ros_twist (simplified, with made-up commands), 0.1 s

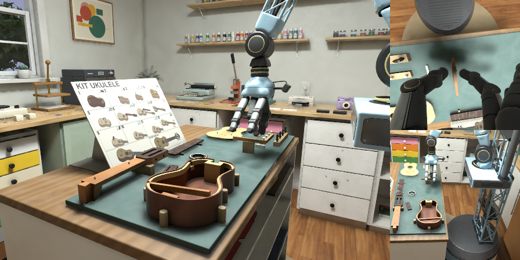R 436 -7 106, -6 8 -99, 16 98 7, 24, tips 0 -27 176, 30 125 157, 0 20 178, -30 124 157. Base. Camera 197 908 307, 46 -86 -22, -88 -47 1

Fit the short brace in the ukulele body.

twist: {linear: {x: 0.018, y: -0.006, z: -0.034}, angular: {x: 0.07, y: -0.18, z: 0.40}}
gripper: {position: 0.023}
thumb: {thumb_x: 0.000, thumb_y: 0.043, thumb_z: 0.010}
index: {index_x: 0.000, index_y: 0.010, index_z: -0.010}
middle: {middle_x: 0.000, middle_y: 0.000, middle_z: 0.000}
ring: {ring_x: 0.000, ring_y: 0.020, ring_z: -0.010}
cmd_vel: {linear: {x: 0.000, y: 0.000}, angular: {z: 0.00}}
